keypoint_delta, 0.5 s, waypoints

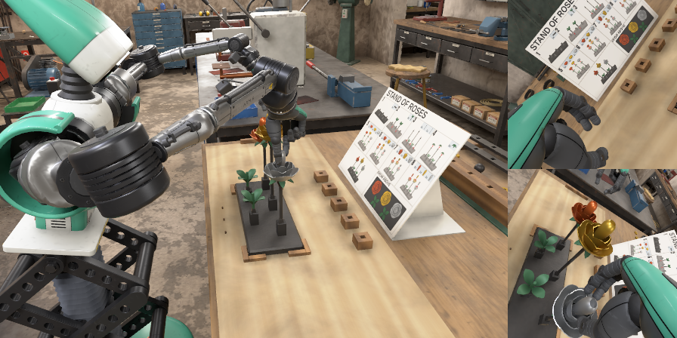R 43 354 798, 2 100 -1, 21 1 98, 29, tips 15 25 125, 23 69 126, 6 69 125, -10 40 66, -22 39 60. L 42 382 1228, 0 100 0, -96 0 29, 30, tips 15 -24 124, 23 -69 125, 6 -69 125, -10 -40 66, -21 -39 60. Base. Camera 598, -2 44 90, 100 4 0

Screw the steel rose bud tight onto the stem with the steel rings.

R501501500539499513454499491t500500500m500500500r500500500l500500500 L500500501496500500505500498t500500500i500501499m500500500r500500500l500500500 B500500500
